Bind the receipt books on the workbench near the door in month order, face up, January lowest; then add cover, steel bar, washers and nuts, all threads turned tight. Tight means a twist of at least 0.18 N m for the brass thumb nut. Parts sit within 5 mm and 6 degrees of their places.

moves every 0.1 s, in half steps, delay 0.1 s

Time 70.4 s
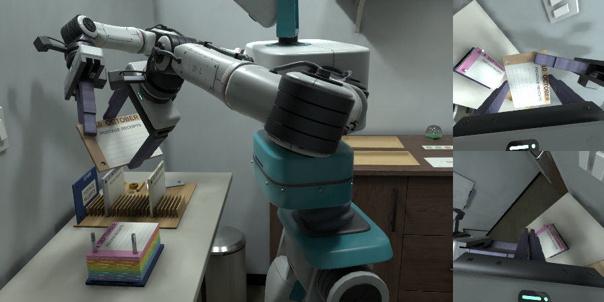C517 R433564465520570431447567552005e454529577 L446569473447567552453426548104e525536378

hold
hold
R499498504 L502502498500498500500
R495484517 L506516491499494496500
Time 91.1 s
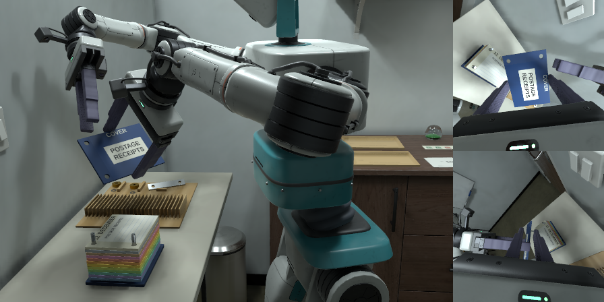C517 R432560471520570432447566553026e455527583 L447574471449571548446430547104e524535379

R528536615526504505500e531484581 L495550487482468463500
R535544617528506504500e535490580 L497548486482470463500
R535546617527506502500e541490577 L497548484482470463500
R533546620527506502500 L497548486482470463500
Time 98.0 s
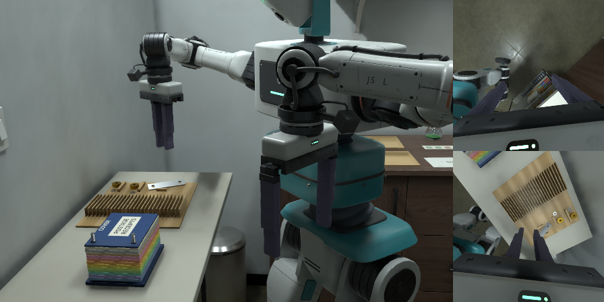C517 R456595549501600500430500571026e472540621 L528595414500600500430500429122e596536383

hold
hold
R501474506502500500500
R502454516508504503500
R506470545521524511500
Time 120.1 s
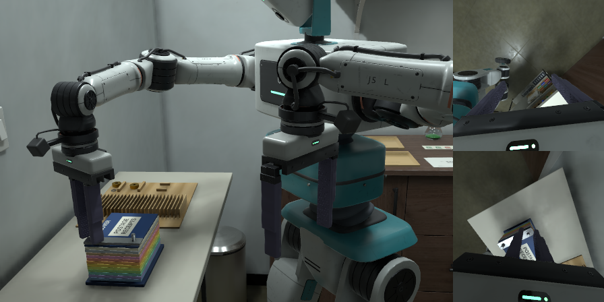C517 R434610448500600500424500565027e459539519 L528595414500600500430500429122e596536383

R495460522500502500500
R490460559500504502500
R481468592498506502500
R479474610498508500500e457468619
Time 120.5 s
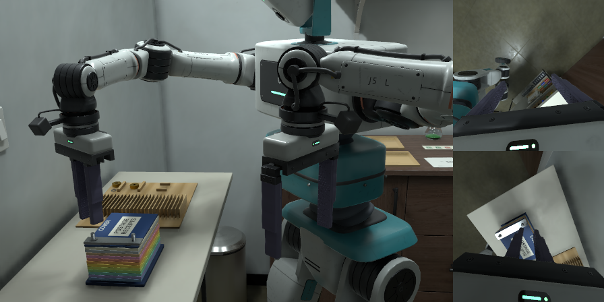C517 R432602457499600500426499567027e455535527 L528595414500600500430500429122e596536383

R480480616500510500500
R480482618500510500500
R478486620500510500500
R477492622500510502500e498496617
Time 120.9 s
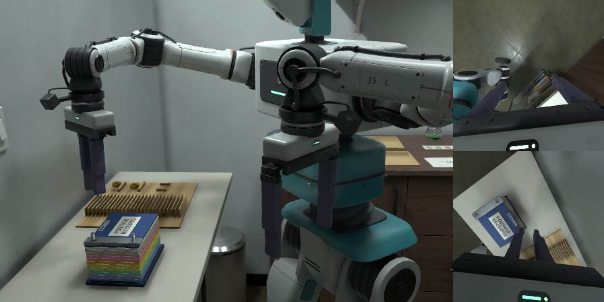C517 R427597483497600498431500572027e448530554 L528595414500600500430500429122e596536383

R478500620500510502500e507500614
R480510620500512500500e513510609
R478518618500512500500e520516604
R478526616500510500500e527522599
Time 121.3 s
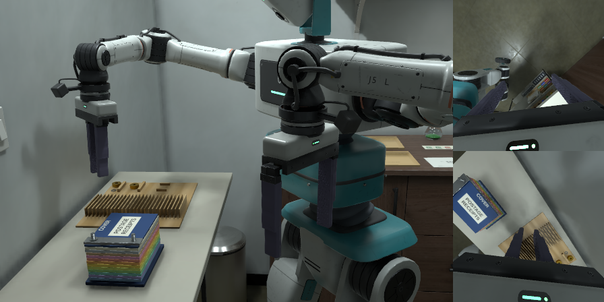C517 R423598510496600497437500578027e449530580 L528595414500600500430500429122e596536383

R478532614500510500500e533526595
R479540612500510502500e537528586
R479544610500508502500
R481548610500508502500
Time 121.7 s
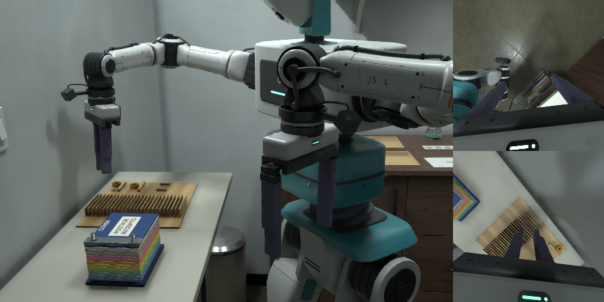C517 R418606535494600496443500582027e456536602 L528595414500600500430500429122e596536383

R481548608500506502500
R480546604
R482546586
R490550555500500502500
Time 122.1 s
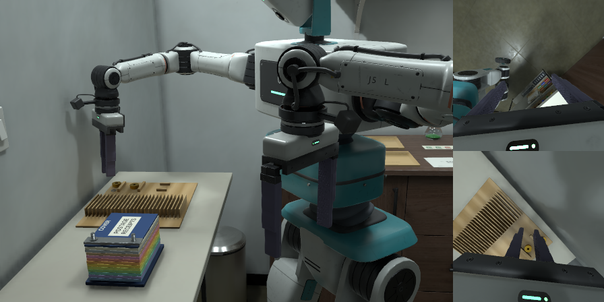C517 R413616559493600495446500584027e467543617 L528595414500600500430500429122e596536383

R494544527
R499522510
hold
hold
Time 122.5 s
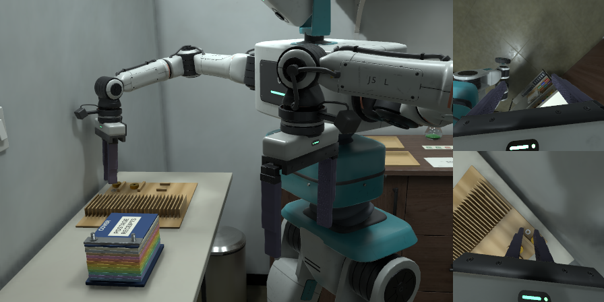C517 R412624564492600495446500584027e470546620 L528595414500600500430500429122e596536383

R498516498
R497534495
R496536497
R498526498
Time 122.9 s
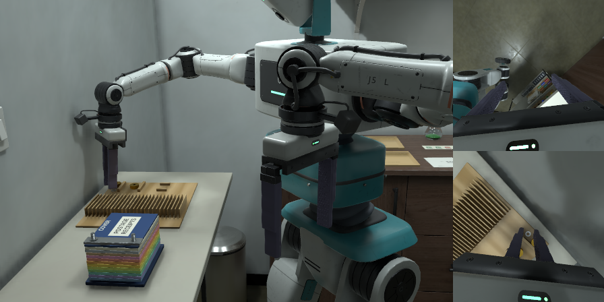C517 R412628564492600495446500584027e469546620 L528595414500600500430500429122e596536383

R500514500
R502506500500502500500
hold
R500502500500500498483
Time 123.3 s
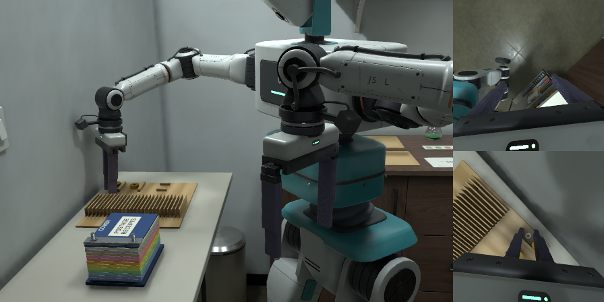C517 R412631564492600495446500584027e469547619 L528595414500600500430500429122e596536383

hold
hold
hold
hold
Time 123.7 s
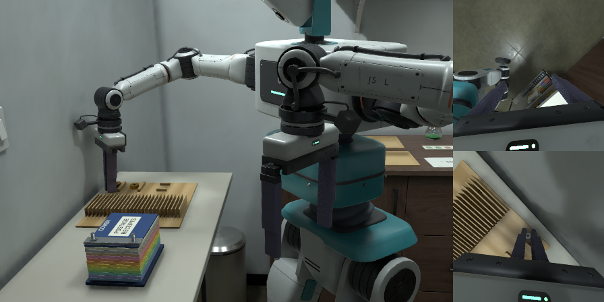C517 R412631564493600495446500584013e468547619 L528595414500600500430500429122e596536383

hold
R500500500500500500496
R500490500500500500505
R500478502
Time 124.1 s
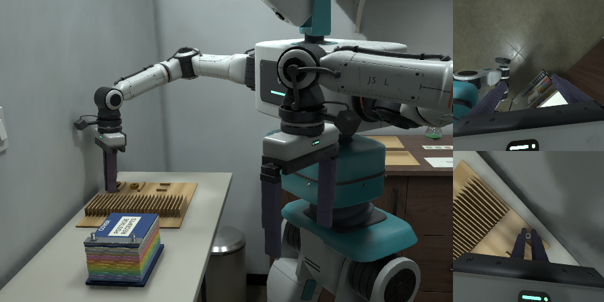C517 R412631564493600496446500584014e468547619 L528595414500600500430500429122e596536383

R502472502
R502472500
R500484498
hold
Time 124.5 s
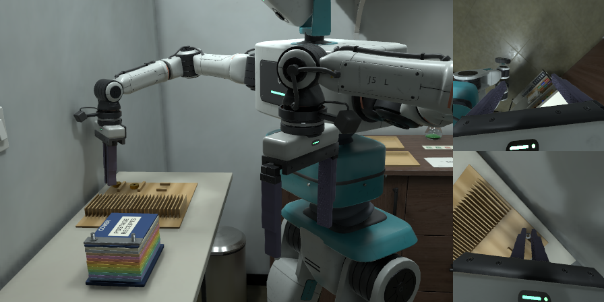C517 R412625564493600495446500584014e469546620 L528595414500600500430500429122e596536383

R500500500
hold
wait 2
R504482484e497488494
R513462463
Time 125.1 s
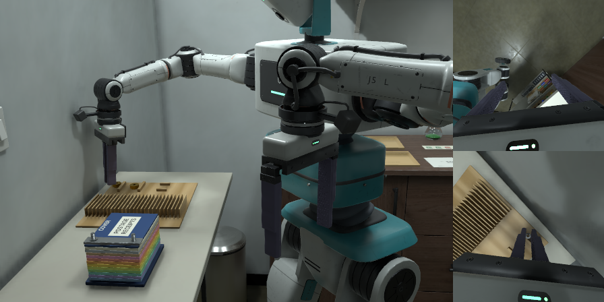C517 R412625564493600495446500584014e469546620 L528595414500600500430500429122e596536383

R523452435
R530450411502500498500
R534446400
R534444396501500496500
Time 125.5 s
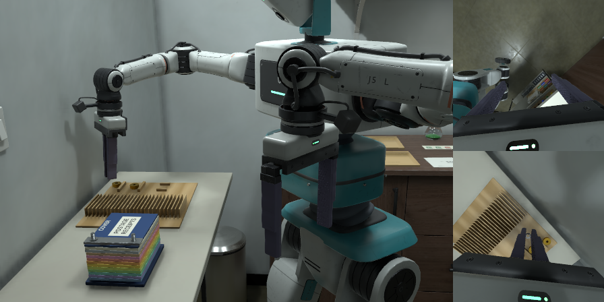C517 R416617553493600496446500584014e464542614 L528595414500600500430500429122e596536383

R535446394e457462430
R535448394e462458424
R537452392500500498500
R539458390
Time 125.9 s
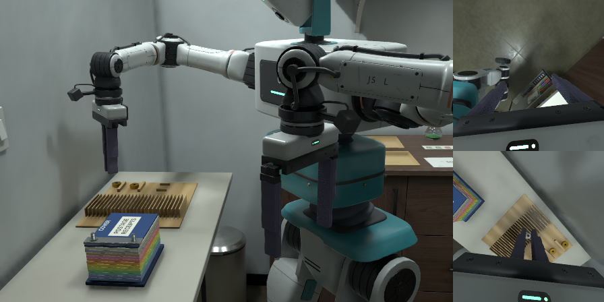C517 R425603527494600497446499584014e455534599 L528595414500600500430500429122e596536383

R537466388500500498500
R538476386501500496500e480474398
R540488384e486478393
R540496382e495484392
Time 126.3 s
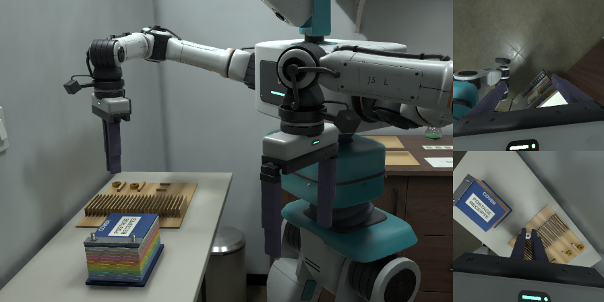C517 R432596505496600499446499584014e449528577 L528595414500600500430500429122e596536383

R540506382500498498500
R538512384
R538516384
R538518386498500500500e527508389
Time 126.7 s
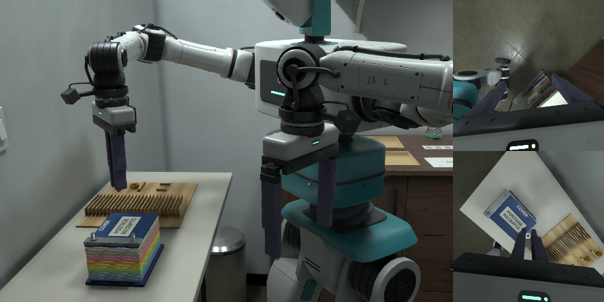C517 R442596476499600500446499584014e449527551 L528595414500600500430500429122e596536383

R536520388500500498500
R532522395
R524532427
R511540461
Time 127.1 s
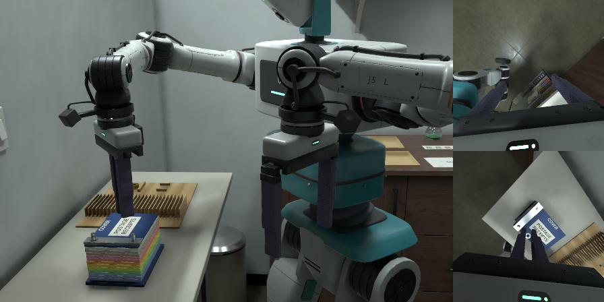C517 R451600451500600501446499584014e457531525 L528595414500600500430500429122e596536383

R502528486498500500500
hold
hold
hold
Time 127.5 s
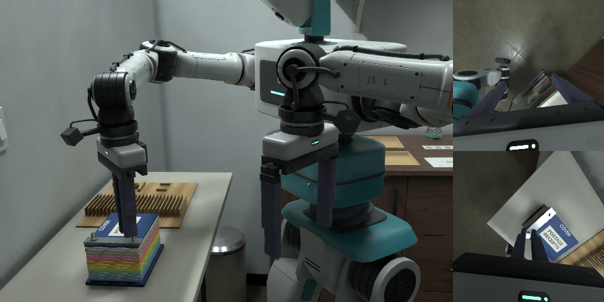C517 R453606446500600500446500584014e459535520 L528595414500600500430500429122e596536383

hold
hold
R498500502
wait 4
R500502500
hold
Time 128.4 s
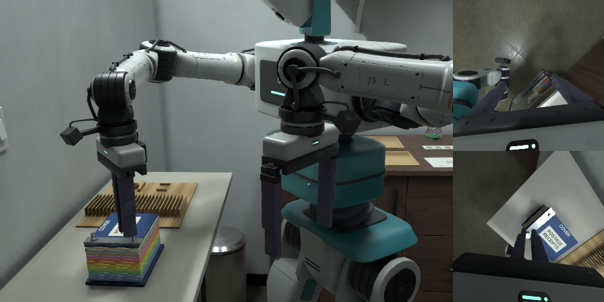C517 R452606446500600500446500584014e459535520 L528595414500600500430500429122e596536383

R502504500
R502506500
R500508500
R498508500
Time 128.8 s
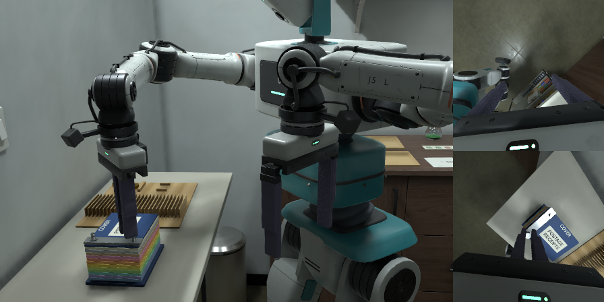C517 R453606446500600500446500584014e459535520 L528595414500600500430500429122e596536383

R500508500
R500510500
R500510500
R500510500
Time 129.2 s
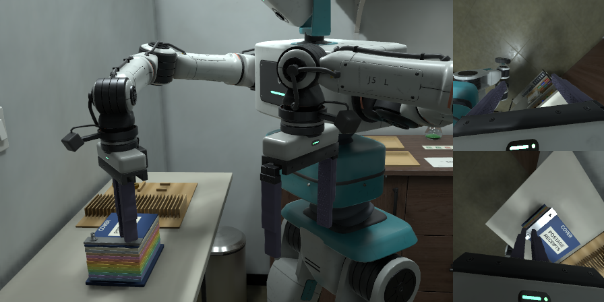C517 R452608446500600500446500584014e459536520 L528595414500600500430500429122e596536383

R500510500
R500508500
hold
hold
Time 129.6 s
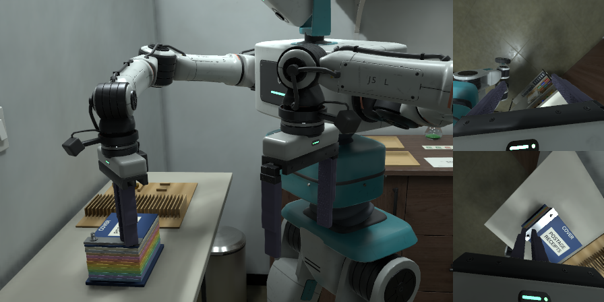C517 R452610446500600500446500584014e459537520 L528595414500600500430500429122e596536383

R500502500500500500513
hold
hold
hold
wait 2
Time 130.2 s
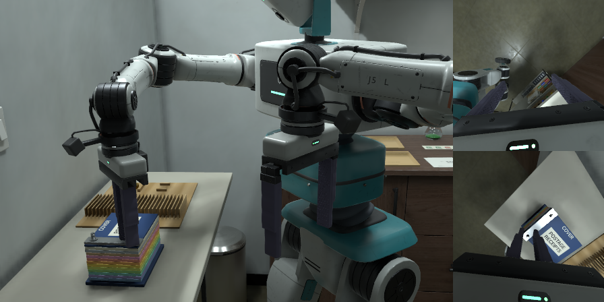C517 R452610446500600500446500584024e459537520 L528595414500600500430500429122e596536383

R500490502
R499466506e501472508
R494452531500504500500e487462535
R486458573500512500500
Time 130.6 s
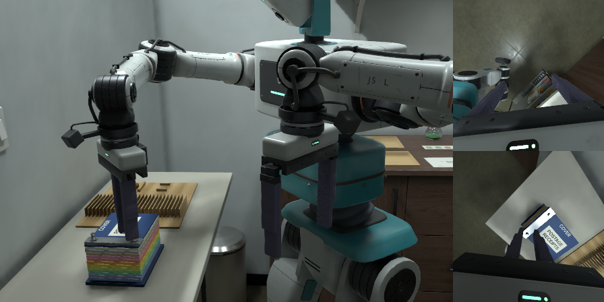C517 R452607446500600500446500584027e459534521 L528595414500600500430500429122e596536383

R478470604500518500513
R476478620500520500500
R477480624500522498500e471480621
R477482624502524498500e484482619
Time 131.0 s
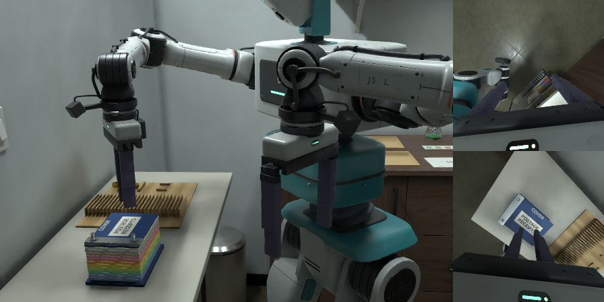C517 R448599470499600499458501591039e450528543 L528595414500600500430500429122e596536383

R475486626502524498500e494488620
R475492626502526498500
R477500626502526498500
R477510626502526500500
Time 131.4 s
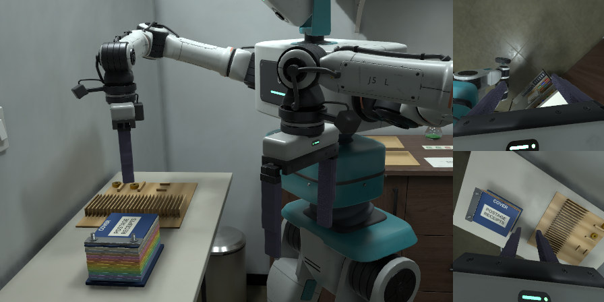C517 R442597498500600499476501597040e448526570 L528595414500600500430500429122e596536383

R475518624502526500500
R475526624502524498500e534524604
R475534622502522498500
R478540618502522500500
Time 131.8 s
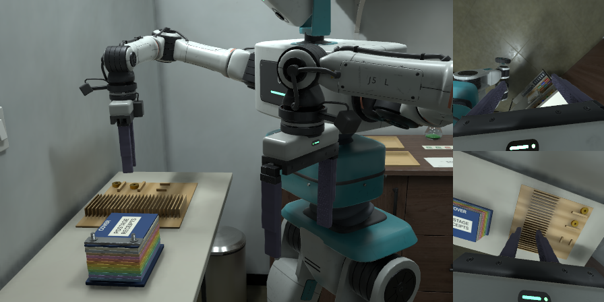C517 R437601526500600499495501600040e454531596 L528595414500600500430500429122e596536383

R478546618502522500500
R478546616502520500500
R479546612502514500500
R477544610
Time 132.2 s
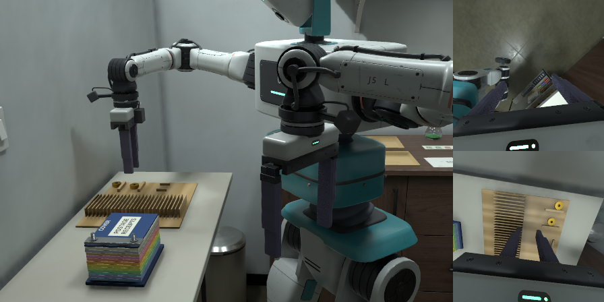C517 R432611552500600499511501599040e466541616 L528595414500600500430500429122e596536383

R482546590
R490552555
R495542525
R497518508
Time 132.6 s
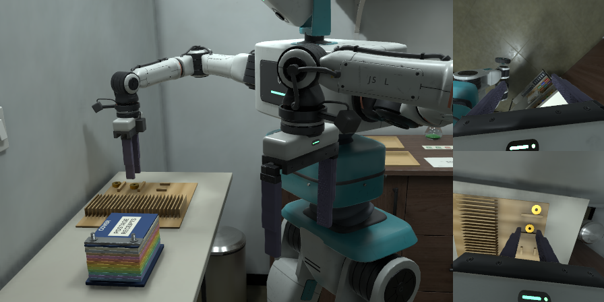C517 R429621568500600499512501599040e477547626 L528595414500600500430500429122e596536383

hold
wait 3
R500500498
hold
R500500498
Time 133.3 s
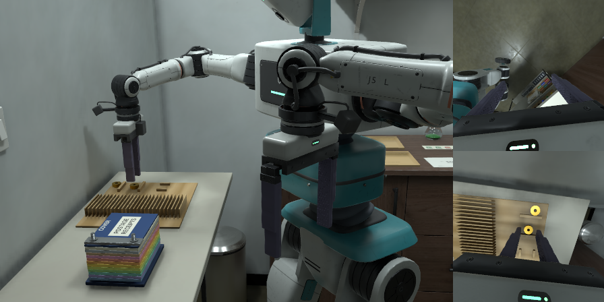C517 R428623569499600500512500599040e477547626 L528595414500600500430500429122e596536383

hold
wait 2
R500516500
R500532502
R500534502
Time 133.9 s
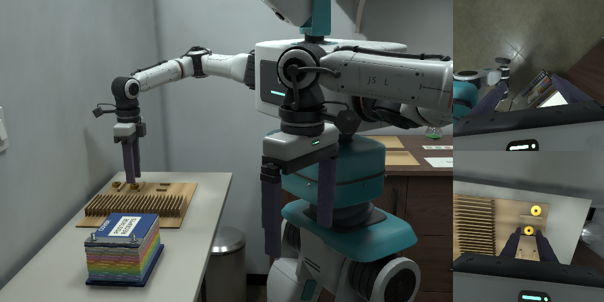C517 R428624568499600500512500599040e477547626 L528595414500600500430500429122e596536383

R498528500500500500481
R500516500
hold
hold
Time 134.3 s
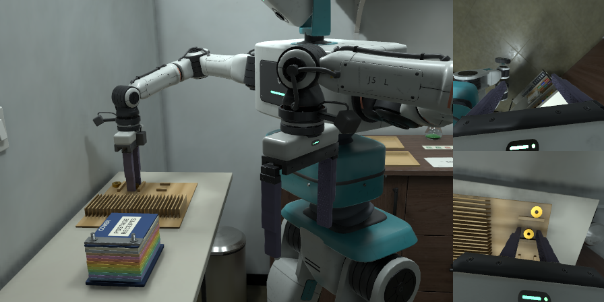C517 R428630569500600500512500599029e476548625 L528595414500600500430500429122e596536383

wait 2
R500498500
R500484500
R501470496500496500500
R500460486500474500500
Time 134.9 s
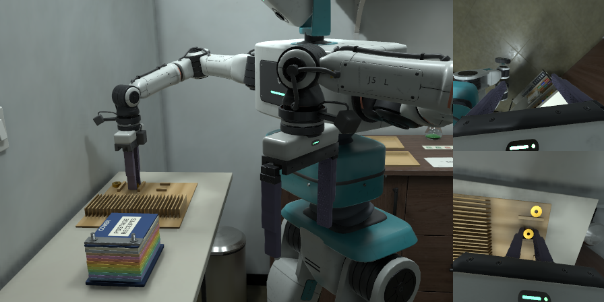C517 R428629569500600500512500599025e476548625 L528595414500600500430500429122e596536383

R500454472500448500500
R501454450500434498500e473480476
R503456434500430498500e460472464
R504458428500426500500e457470458
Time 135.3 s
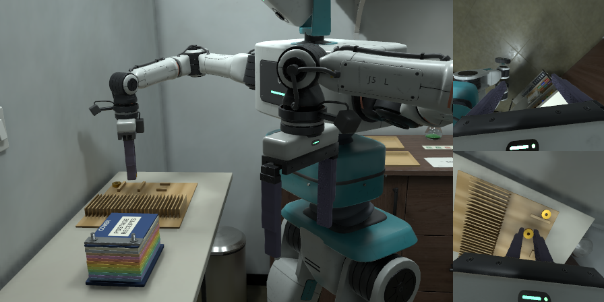C517 R429621564500600500485500599025e473545623 L528595414500600500430500429122e596536383

R504460426500422500500
R504460424500420500500
R504460424500416500500
R504458424498414500500e465468445
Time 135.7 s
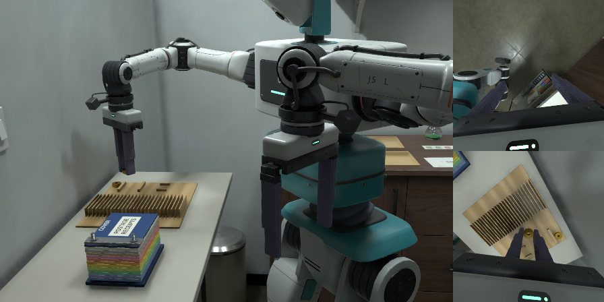C517 R429610546500600500427500568025e463539612 L528595414500600500430500429122e596536383

R504460426498412500500
R502462424500410500500
R503466422500408500500
R503470420498408500500
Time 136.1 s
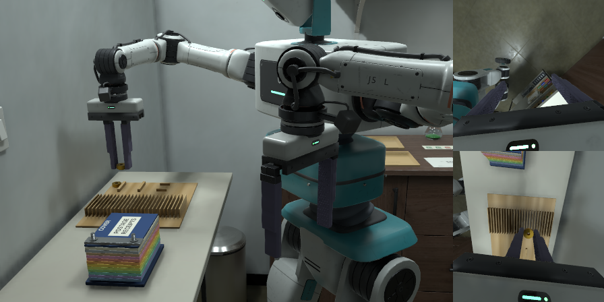C517 R430601529500600500400500507025e455533599 L528595414500600500430500429122e596536383

R503474420498408502500e477482430
R505480418500406502500e480482425
R503484416500408502500e482490423
R504490414498410500500e486496423
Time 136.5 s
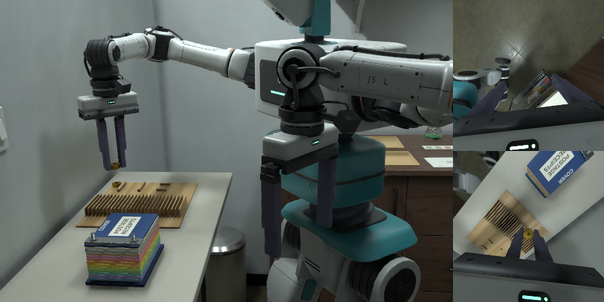C517 R431596513500600500415500447025e450529583 L528595414500600500430500429122e596536383

R503494416498410500500e490498424
R503498416498412500500e493502418
R504502414498414502500e497508419
R503508416498416502500e501510419
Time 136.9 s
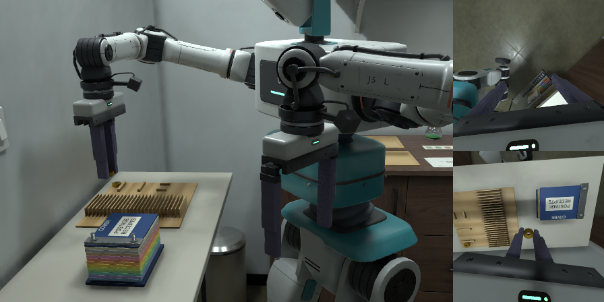C517 R432594491501600500478501402025e447529564 L528594414500600500430500429122e596536383

R505512416500420502500e507512418
R503512416498424502500e511514417
R503514416498428500500e518516416
R503512416498432500500e524516414
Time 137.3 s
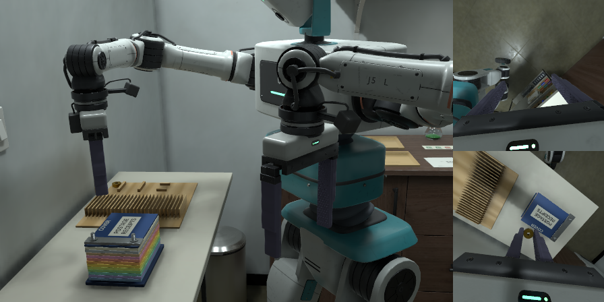C517 R433596474500600501532500405025e449532545 L528595414500600500430500429122e596536383

R503514418498440502500e530516413
R502516426498464502500
R502520440
R501526462
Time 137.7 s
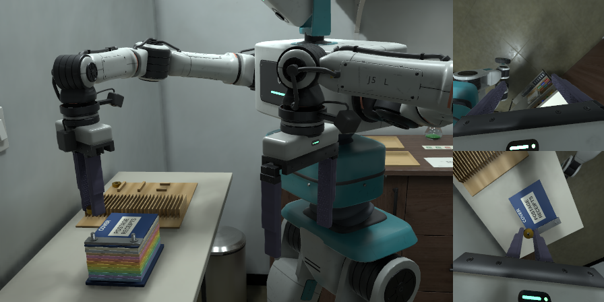C517 R434599454501600500573499432025e456535526 L528595414500600500430500429122e596536383

R500530484500500502500
R499520496
hold
hold
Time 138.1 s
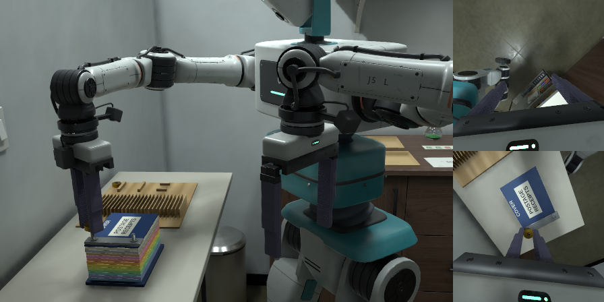C517 R434605449500600500574500432025e459539520 L528595414500600500430500429122e596536383

hold
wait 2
R500500502
R500502502
hold
